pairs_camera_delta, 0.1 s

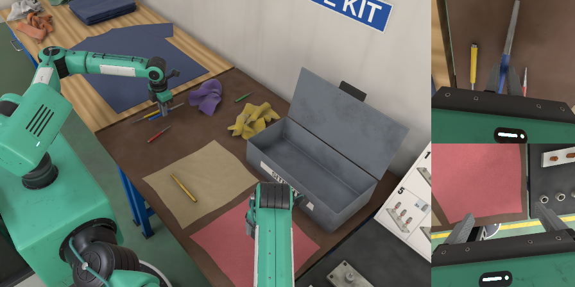R 129 266 935, 2 70 71, 62 55 -55, 110. L -214 -131 1485, 2 69 72, 60 57 -56, 13. Base. Camera 1012, -2 -70 -71

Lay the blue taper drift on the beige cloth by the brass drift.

R: position x=+0 y=+0 z=+0 rotation rx=+0.0 ry=+0.0 rz=+0.0 | L: position x=+4 y=+2 z=-14 rotation rx=+0.1 ry=+2.2 rz=+2.4 grip=-5 | base forward=+0 left=+0 turn_left=+0.0
